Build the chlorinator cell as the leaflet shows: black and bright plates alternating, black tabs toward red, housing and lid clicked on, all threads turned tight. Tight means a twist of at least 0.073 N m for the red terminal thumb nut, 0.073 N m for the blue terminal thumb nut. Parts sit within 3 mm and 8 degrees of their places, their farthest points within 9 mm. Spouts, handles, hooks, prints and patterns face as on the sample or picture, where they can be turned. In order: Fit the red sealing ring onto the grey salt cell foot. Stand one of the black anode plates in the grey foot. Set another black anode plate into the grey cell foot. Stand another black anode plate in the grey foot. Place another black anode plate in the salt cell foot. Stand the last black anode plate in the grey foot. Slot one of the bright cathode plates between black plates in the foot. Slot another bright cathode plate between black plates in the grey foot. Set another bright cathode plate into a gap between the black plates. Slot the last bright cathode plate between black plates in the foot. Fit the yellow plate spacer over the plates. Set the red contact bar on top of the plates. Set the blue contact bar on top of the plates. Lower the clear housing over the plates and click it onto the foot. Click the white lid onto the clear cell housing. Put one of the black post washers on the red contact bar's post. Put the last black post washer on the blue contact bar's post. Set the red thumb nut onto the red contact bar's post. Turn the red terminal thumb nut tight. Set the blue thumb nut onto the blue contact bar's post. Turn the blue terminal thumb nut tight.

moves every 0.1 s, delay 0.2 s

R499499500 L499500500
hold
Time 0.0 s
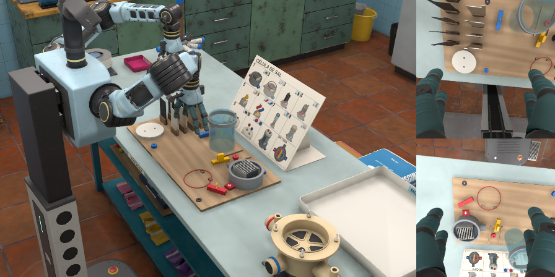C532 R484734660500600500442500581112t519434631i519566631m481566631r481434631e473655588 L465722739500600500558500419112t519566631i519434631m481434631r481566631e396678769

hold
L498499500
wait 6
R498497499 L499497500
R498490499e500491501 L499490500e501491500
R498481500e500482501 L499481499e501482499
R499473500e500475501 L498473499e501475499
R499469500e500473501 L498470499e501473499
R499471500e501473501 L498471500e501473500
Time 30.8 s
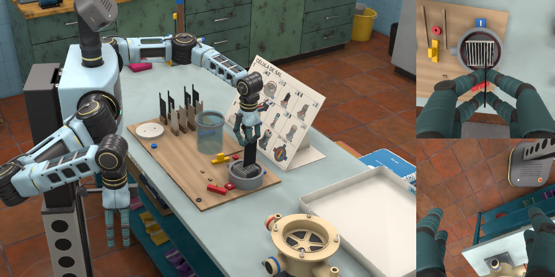C532 R443727517500600500491500600112t519434631i519566631m481566631r481434631e375704531 L534756661499600500560501420000t519506630i519494630m481495630r481505630e477689712

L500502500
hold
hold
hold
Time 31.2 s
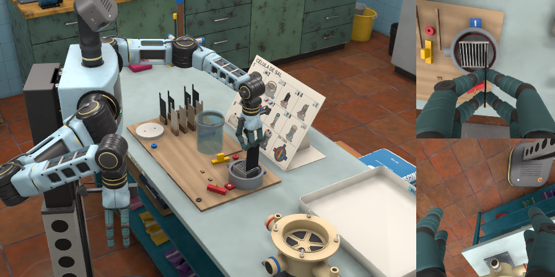C532 R443727517500600500491500600112t519434631i519566631m481566631r481434631e375704531 L535758659500600500560500420000t519506630i519494630m481495630r481505630e478691708

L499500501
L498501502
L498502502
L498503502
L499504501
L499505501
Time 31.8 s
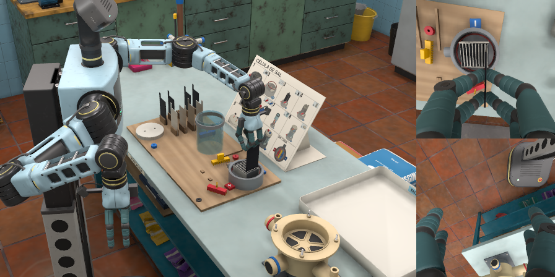C532 R443727517500600500491500600112t519434631i519566631m481566631r481434631e375704531 L535759659500600500560500420000t519506630i519494630m481495630r481505630e478691708

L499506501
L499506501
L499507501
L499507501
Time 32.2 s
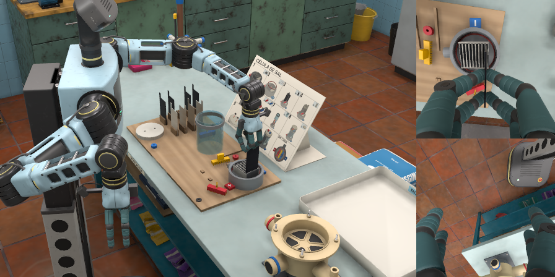C532 R443727517500600500491500600112t519434631i519566631m481566631r481434631e375704531 L535760659500600500560500420000t519506630i519494630m481495630r481505630e478692708

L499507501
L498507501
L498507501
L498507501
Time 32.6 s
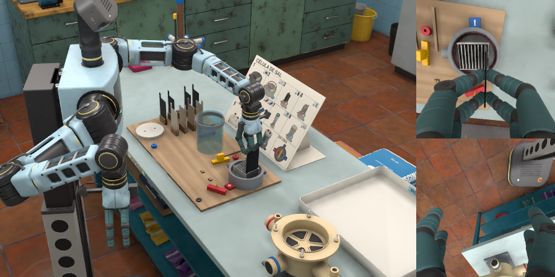C532 R443727517500600500491500600112t519434631i519566631m481566631r481434631e375704531 L535763659500600500560500420000t519506630i519494630m481495630r481505630e478693708

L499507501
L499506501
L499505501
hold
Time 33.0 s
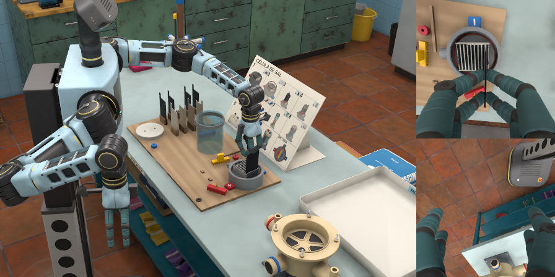C532 R443727517500600500491500600112t519434631i519566631m481566631r481434631e375704531 L535765659500600500560500420000t519506630i519494630m481495630r481505630e478694707

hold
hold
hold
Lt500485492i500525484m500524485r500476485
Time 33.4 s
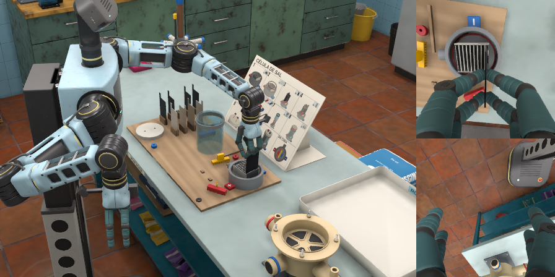C532 R443727517500600500491500600112t519434631i519566631m481566631r481434631e375704531 L535767659500600500560500420000t519506630i519494630m481495630r481505630e478695707

Lt500495498i500509496m500509496r500491496
Lt500501500i500499500m500499500r500501500
Lt500503500i500497500m500497500r500503500
Lt500505500i500495500m500495500r500505500
Lt500509500i500490500m500491500r500508500
Li500492500r500508500
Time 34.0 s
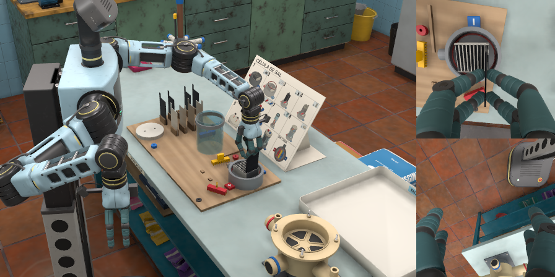C532 R443727517500600500491500600112t519434631i519566631m481566631r481434631e375704531 L535767659500600500560500420001t519509630i519491631m481493631r481508631e478695707

Lm500494500
hold
Lm500498500r500502500
L499498501
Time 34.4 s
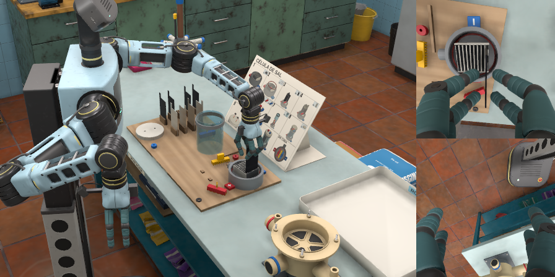C532 R443727517500600500491500600112t519434631i519566631m481566631r481434631e375704531 L535766659500600500560500420017t519517630i519484631m481485631r481515631e478695707

L499491501
L499481501
L499466501
L497456503500499500500
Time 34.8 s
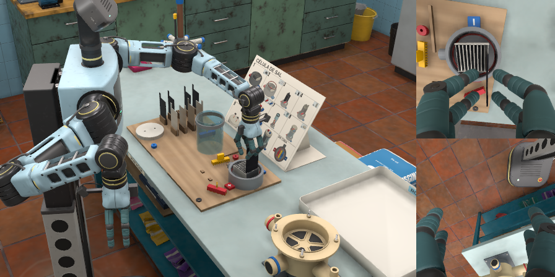C532 R443727517500600500491500600112t519434631i519566631m481566631r481434631e375704531 L535765659500600500560500420018t519517631i519483631m481483631r481517631e478695707

L488459518500494500500
L478470534500488500500
L468485549500483500500
L463496558500480501500e474491563
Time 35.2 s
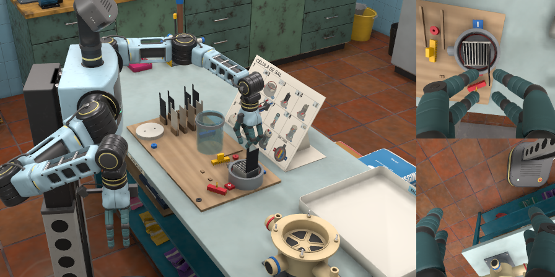C532 R443727517500600500491500600112t519434631i519566631m481566631r481434631e375704531 L534753661500600500562500422018t519517631i519483631m481483631r481517631e477689710

L460503562500478501500e469493562
L459506562500477501500
L459507562500477501500
L459508562500478501500
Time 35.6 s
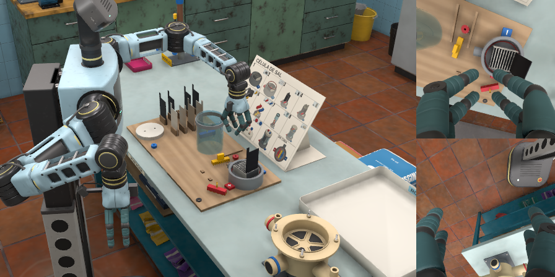C532 R443727518500600500491500600112t519434631i519566631m481566631r481434631e375704531 L523752679501600500577499437018t519517631i519483631m481483631r481517631e470685730

L459508562500478501500
L459508562500478501500
L459508563500477501500
L459507563500477501500
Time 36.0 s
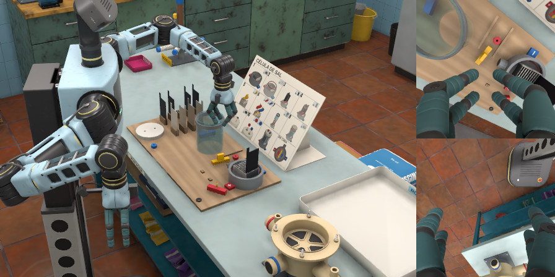C532 R443727517500600500491500600112t519434631i519566631m481566631r481434631e375704531 L511754698501600500590499457018t519517631i519483631m481483631r481517631e457685747

L459507563500477501500
L459507562500478501500
L459508562500478501500
L459508562501478501500
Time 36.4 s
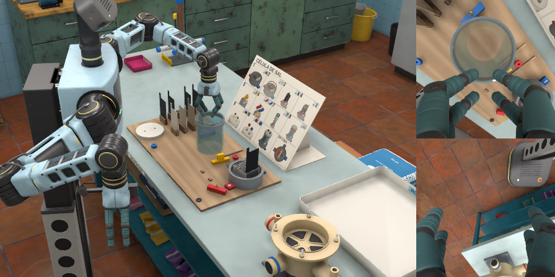C532 R443727518500600500491500600112t519434631i519566631m481566631r481434631e375704531 L499756717501600499598499480018t519517631i519483631m481483631r481517631e439687759

L459508562501478501500
L460507561501477501500
L460507561500477501500
L460507561500478501500e446505497
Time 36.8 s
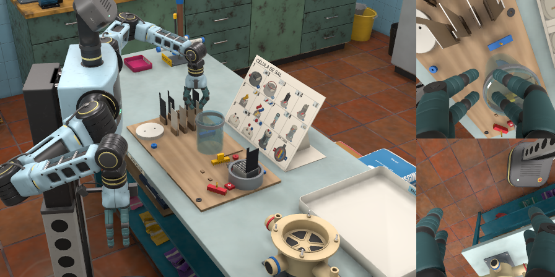C532 R443727518500600500491500600112t519434631i519566631m481566631r481434631e375704531 L486758737501600500600499504018t519517631i519483631m481483631r481517631e419689765

L460507561501478501500e450506495
L461507560501478500500e455507493
L463507556501479500500
L467506551501482500500
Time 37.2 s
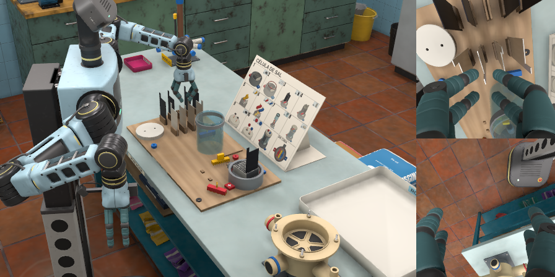C532 R443727518500600500491500600112t519434631i519566631m481566631r481434631e375704531 L474761756500600499596500528018t519517631i519483631m481483631r481517631e401690765

L474505541501486500500
L481503530501489500500
L489502518
hold
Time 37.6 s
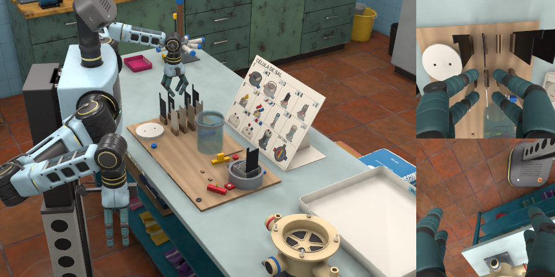C532 R443726518500600500491500600112t519434631i519566631m481566631r481434631e375704531 L464763771501600500589500546018t519517631i519483631m481483631r481517631e390691763

L498500503500499501500
hold
hold
hold
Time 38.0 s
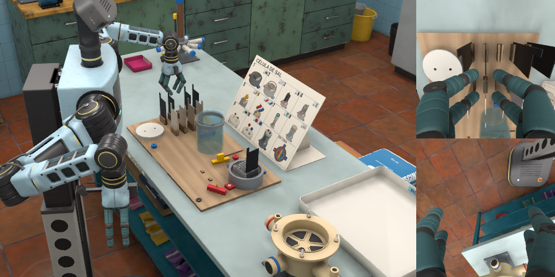C532 R443726518500600500491500600112t519434631i519566631m481566631r481434631e375704531 L462763775500600500587500550018t519517631i519483631m481483631r481517631e388691762

hold
hold
L501500499
L501500498
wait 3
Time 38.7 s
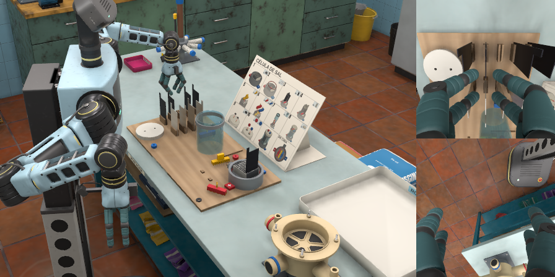C532 R443726518500600500491500600112t519434631i519566631m481566631r481434631e375704531 L462763775500600500587500550018t519517631i519483631m481483631r481517631e389691762

hold
L500507500t500499500i500503499m500503499r500497499
L500515499t500492497i500514495m500514495r500486495
L500525499t500498500i500504499m500505499r500496499
L500530499t500491496i500515494m500515494r500486494
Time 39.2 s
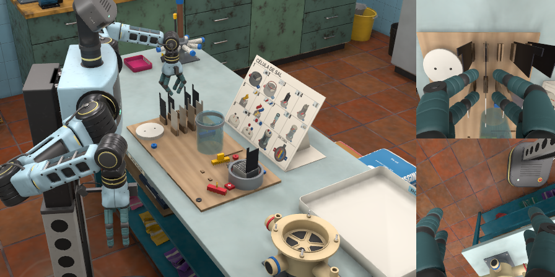C532 R443726518500600500491500600112t519434631i519566631m481566631r481434631e375704531 L462763774500600500587500550017t519517630i519483631m481483631r481517631e389691762

L500528500t500501501i500500501m500500501r500500501
L500523500t500494498i500509497m500509497r500491497
L500514500t500504503i500491504m500492503r500507503
Li500491504m500492503r500507503
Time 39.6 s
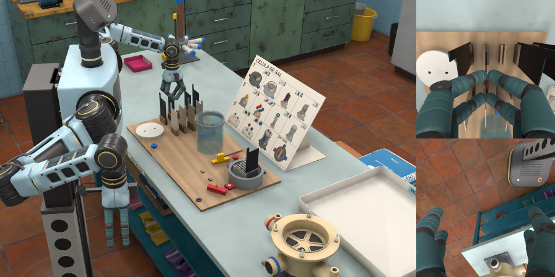C532 R443726518500600500491500600112t519434631i519566631m481566631r481434631e375704531 L462772774500600500587501550000t519510628i519495627m481494628r481507627e392691763

Lt500505503i500489504
Lt500502501i500495502
hold
hold
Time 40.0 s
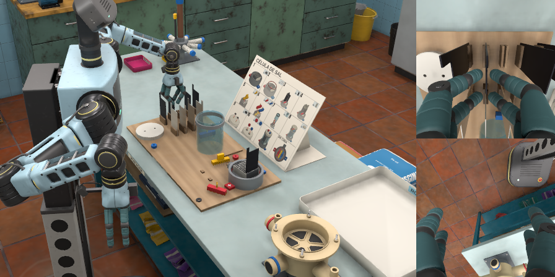C532 R443726518500600500491500600112t519434631i519566631m481566631r481434631e375704531 L462775774500600500587500550010t519514631i519487631m481487631r481513630e393691763

Lt500494499i500506499m500505500r500496500
Lt500494500
Li500506500m500505500r500495500
Lt500495500i500505500m500505500r500495500
Lt500495500i500505500m500505500r500495500
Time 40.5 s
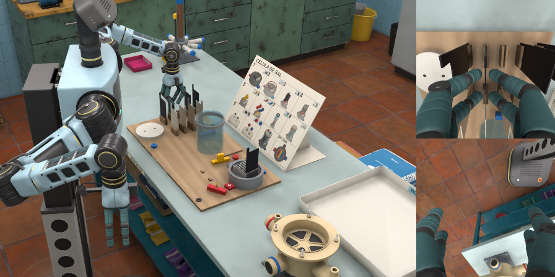C532 R443726518500600500491500600112t519434631i519566631m481566631r481434631e375704531 L462775774500600500587500550005t519510631i519489631m481489631r481512631e393691763

Li500505500m500505500r500495500
Lt500495498i500508496m500507497r500494497
Lt500487492i500521488m500518489r500482489
Lt500480487i500531479m500529480r500472480
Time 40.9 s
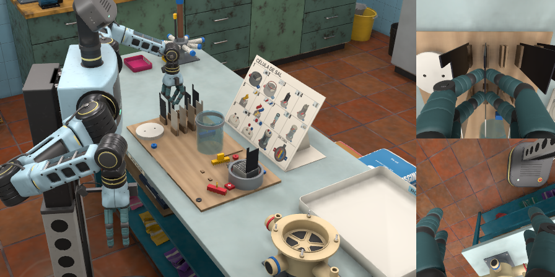C532 R443726518500600500491500600112t519434631i519566631m481566631r481434631e375704531 L462775774500600500587500550000t519507632i519492632m481493632r481507631e393691763

Lt500479486i500532477m500530478r500470479
L500495500t500479487i500532477
L500487500e494502498
L500476499e490503497
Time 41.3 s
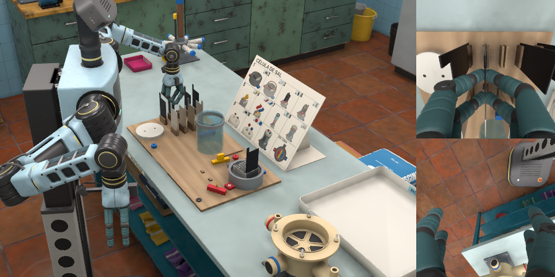C532 R443726518500600500491500600112t519434631i519566631m481566631r481434631e375704531 L462775774500600500587500550000t519505630i519493631m481495630r481505630e393691763

L500466499e486504496
L502456496500497500500e490502497
L506448491500491500500
L511442484500484500500
